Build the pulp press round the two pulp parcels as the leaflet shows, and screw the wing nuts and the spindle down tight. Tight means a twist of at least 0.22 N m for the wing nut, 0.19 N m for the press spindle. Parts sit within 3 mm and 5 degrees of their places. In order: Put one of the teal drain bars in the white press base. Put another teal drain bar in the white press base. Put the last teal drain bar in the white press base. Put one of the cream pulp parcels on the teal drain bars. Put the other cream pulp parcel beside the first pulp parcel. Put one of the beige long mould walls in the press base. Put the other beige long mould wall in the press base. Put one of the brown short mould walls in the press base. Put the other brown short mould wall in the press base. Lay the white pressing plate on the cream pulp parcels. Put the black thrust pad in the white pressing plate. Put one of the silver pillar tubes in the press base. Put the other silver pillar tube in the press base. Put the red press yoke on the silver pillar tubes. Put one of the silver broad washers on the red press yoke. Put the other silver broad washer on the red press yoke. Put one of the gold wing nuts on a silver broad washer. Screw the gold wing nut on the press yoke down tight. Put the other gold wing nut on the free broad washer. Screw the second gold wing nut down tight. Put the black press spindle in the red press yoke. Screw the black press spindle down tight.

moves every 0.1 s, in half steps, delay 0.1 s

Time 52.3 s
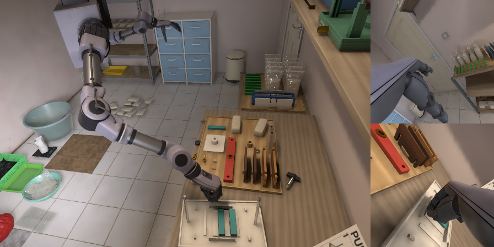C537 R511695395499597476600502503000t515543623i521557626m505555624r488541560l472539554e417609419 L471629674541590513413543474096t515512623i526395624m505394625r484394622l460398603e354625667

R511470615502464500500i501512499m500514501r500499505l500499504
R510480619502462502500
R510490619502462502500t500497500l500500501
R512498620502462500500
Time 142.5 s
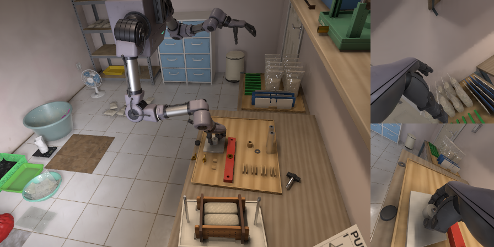C537 R523706486500600501567499574032t515523624i523570625m505570625r489540566l473538559e433655491 L585629628542590491412543520096t515512623i526395624m505394625r484394622l460398603e479625680

Rt500499500i500498500m500498500r500499500l500499500
Ri500496500m500496500
Rt500506499i500497499m500497499r500499500
Rt502524493i499491497m500491496r500500497l500501498
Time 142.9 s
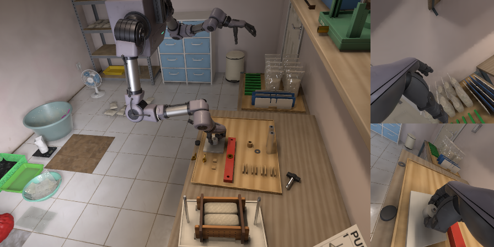C537 R523706486500600501567499574030t515523624i522569625m505568625r489540566l473537559e433655491 L585629628542590491412543520096t515512623i526395624m505394625r484394622l460398603e479625680

Rt504537485i499485495m500485493l500500497
Rt504536485i499484495m500484493r500500497
Ri498481494m500482493r500500497l500500498
R500498500l500500498
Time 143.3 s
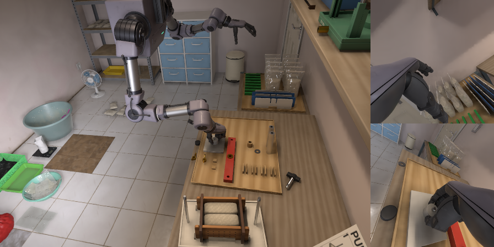C537 R523706486500600501567499574025t515528623i522569625m505568624r489540563l473537556e433655491 L585629628542590491412543520096t515512623i526395624m505394625r484394622l460398603e479625680

Rr500500497l500500498
Rt504532487i499483495m500484494r500501497l500500498
Rt504530489i499484496m500485495l500501498
Rt504527490i499486496m500486495r500501498l500501498
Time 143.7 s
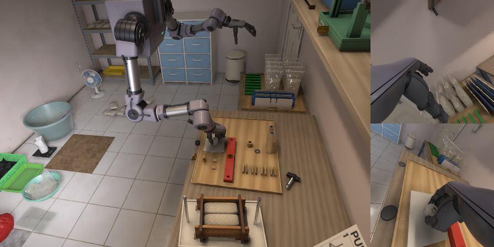C537 R523706486500600501567499574025t514528623i522569625m505568625r489540559l473537554e433655491 L585629628542590491412543520096t515512623i526395624m505394625r484394622l460398603e479625680

Rt504525492i499487497m500487496r500501498l500501498
R500488498t505532487i499483495m500484493
R501468496500502502500t505535485i499482494m500483492r500501499l500501499
R498450473500510502500t505537484i498479494m500480492r500501499
R498440441500522500500l500501499
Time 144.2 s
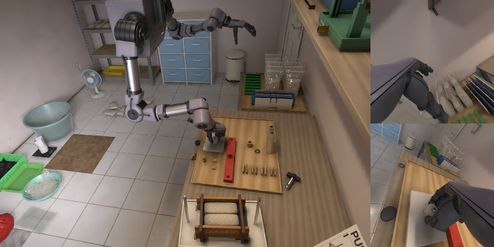C537 R523703486500600501568500574025t515528624i522569625m505568625r488541557l473539552e433655490 L585629628542590491412543520096t515512623i526395624m505394625r484394622l460398603e479625680

R495438412500532500500
R493438399500536500500
R495436396500538500500
R496434394500538500500
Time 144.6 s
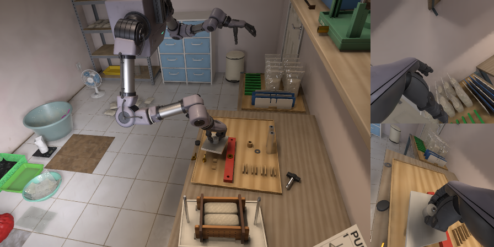C537 R523690470499600500581500558025t515528624i522568626m505567625r488542556l472540551e426648470 L585629628542590491412543520096t515512623i526395624m505394625r484394622l460398603e479625680

R495440396500538500500
R494440393500540500500
R493446387500542498500
R493458383498544498500
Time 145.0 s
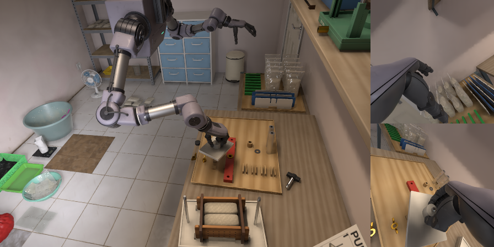C537 R522677447499600501594501533025t515528624i522568626m505567625r488542556l472540551e419626443 L585629628542590491412543520096t515512623i526395624m505394625r484394622l460398603e479625680

R494472379498546500500
R496486380500544500500
R496502380500544500500
R492516377498546500500
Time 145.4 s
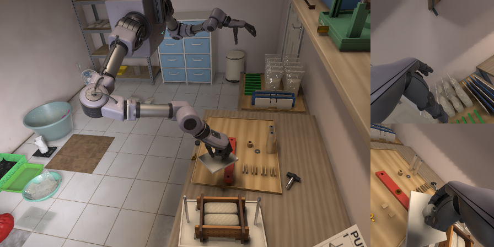C537 R521670422500600501600500501025t515528624i522568626m505567625r488542556l472540551e418601428 L585629628542590491412543520096t515512623i526395624m505394625r484394622l460398603e479625680

R492524381498546500500
R493528383498544502500
R495530384498544502500
R494530390498542500500
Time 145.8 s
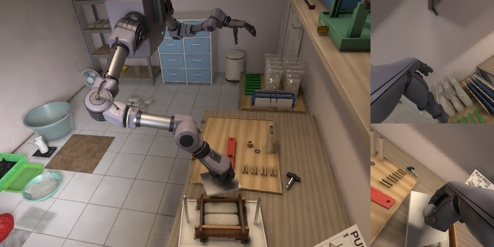C537 R520674396500600501595500468025t515528624i522568626m505567625r488542556l472540551e422609431 L585629628542590491412543520096t515512623i526395624m505394625r484394622l460398603e479625680

R494524414498534500500
R496518439498524502500
R500512465498514502500
R500508486
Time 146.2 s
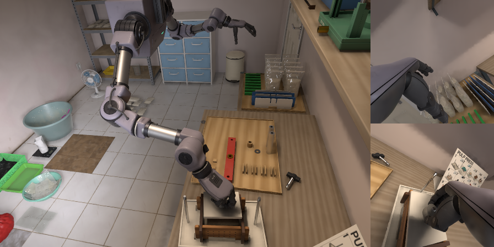C537 R519679377500600501584500446025t515528624i522568626m505567625r488542556l472540551e431619435 L585629628542590491412543520096t515512623i526395624m505394625r484394622l460398603e479625680

R501504496500502502500
hold
hold
R500500500498500500500
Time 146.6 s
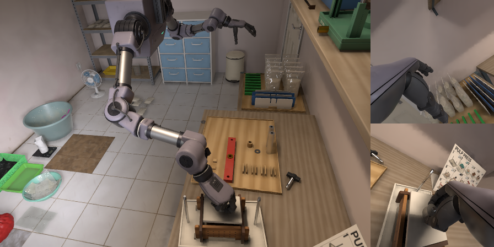C537 R519680375500600501582501443025t515528624i522568626m505567625r488542556l472540551e434621436 L585629628542590491412543520096t515512623i526395624m505394625r484394622l460398603e479625680

hold
hold
hold
R498502502508498501500
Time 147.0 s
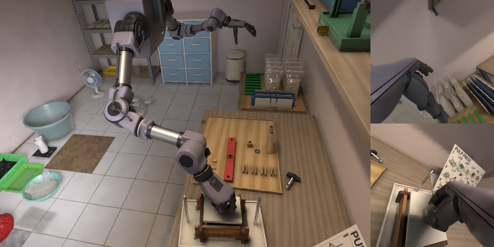C537 R519680375500600500582500443025t515528624i522568626m505567625r488542556l472540551e433621436 L585629628542590491412543520096t515512623i526395624m505394625r484394622l460398603e479625680

R494506501514498502500
R496508499510498502500
R498512500504500501500
R500510498502500500500
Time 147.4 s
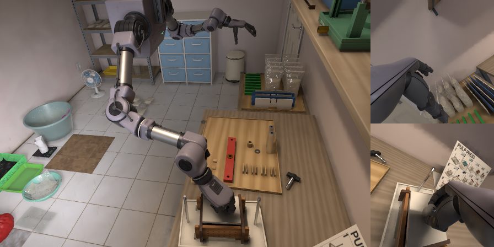C537 R519682375499600506583505444025t515528624i522568626m505567625r488542556l472540551e435620435 L585629628542590491412543520096t515512623i526395624m505394625r484394622l460398603e479625680

R505506495
R505504495498500498500
R500506500494500497500
R497510504491500494500
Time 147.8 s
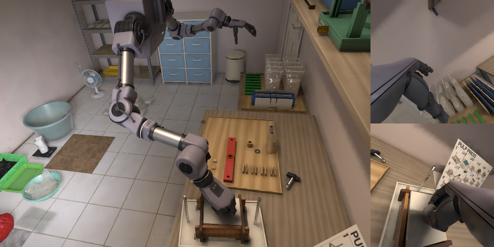C537 R519683374499600506583504444025t515528624i522568626m505567625r488542556l472540551e437622436 L585629628542590491412543520096t515512623i526395624m505394625r484394622l460398603e479625680

R497512504491500494500
R497516504
R498516502t503529489i499484495m500485494r500501500
R500510502t501510498i500495499m500495499r500501500
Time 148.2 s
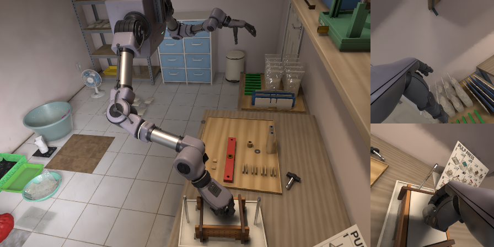C537 R518687375502600501583499444025t515528624i522568626m505567625r488542556l472540551e434623437 L585629628542590491412543520096t515512623i526395624m505394625r484394622l460398603e479625680

R500504500498500500500t500499500i500501500m500501500r500499500
R500502500r500499500
Ri500501500m500501500
Rt500500499i500501500m500501500
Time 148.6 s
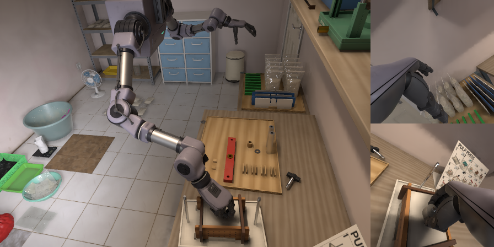C537 R518687375502600500583498444030t515525624i523570626m505569626r488542556l472540551e434624438 L585629628542590491412543520096t515512623i526395624m505394625r484394622l460398603e479625680

Rt500498500i500503500m500503500
Rt500493500i501507500m500507500r500499503l500499502
Rt500489501i501509500m500510500r500499505l500499504
Rt500493501i501505500m500506500r500500507l500499506
Rt500497500m500502500r500499506l500499505
Rr500499505l500499504
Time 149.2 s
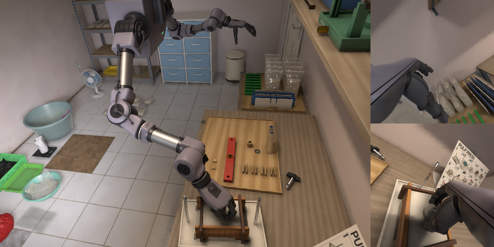C537 R518688375502600501583498444048t515516625i523578626m505578626r489541561l473539554e434624438 L585629628542590491412543520096t515512623i526395624m505394625r484394622l460398603e479625680

Rl500499503
hold
Rr500500501
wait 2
R500478502t500502500i500498500m500498500
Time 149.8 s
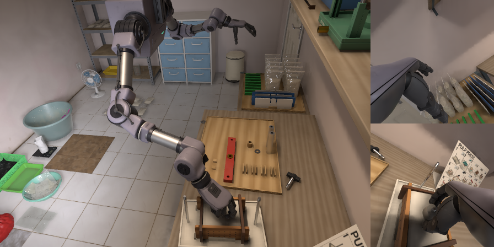C537 R518687375502600501583498444047t515516624i523578626m505578626r489540566l473537559e434624438 L585629628542590491412543520096t515512623i526395624m505394625r484394622l460398603e479625680

R499454508500496500500t500507499i500496499m500496499r500500499l500500499
R494442534500482500500t500502500i500498500m500499500r500500499l500501500
R493448568500466500500t500499500r500500501l500500501
R489478602500452500500i500501500r500500501l500500501
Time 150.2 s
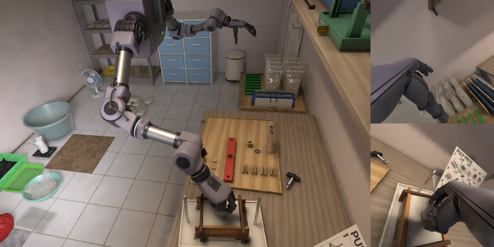C537 R518680378502600500586498449040t515520624i523575625m505575625r489540565l473538559e428618434 L585629628542590491412543520096t515512623i526395624m505394625r484394622l460398603e479625680

R488508618502444500500
R487522624502440500500
R487522622502440500500
R485522621502442500500
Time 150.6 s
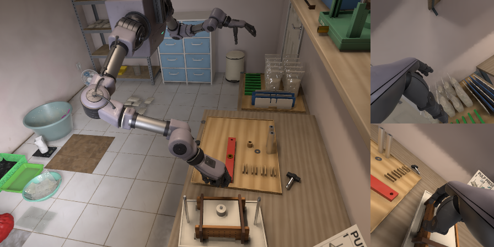C537 R515679401502600500599498485044t515517624i523576625m505576626r489540566l473538560e418602429 L585629628542591491412543520096t515512623i526395624m505394625r484394622l460398603e479625680

R487522626502440500500
R487524624502440500500
R487524626502438500500
R487522626502440500500
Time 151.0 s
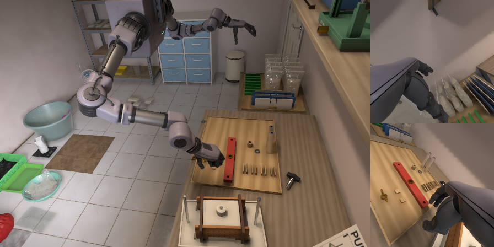C537 R512683426501600500596499527044t515517624i523576625m505576626r489540566l473538560e415603430 L585629628542590491412543520096t515512623i526395624m505394625r484394622l460398603e479625680

R487520622502442500500
R488522620500440500500
R490522620500440500500
R489522624502440500500
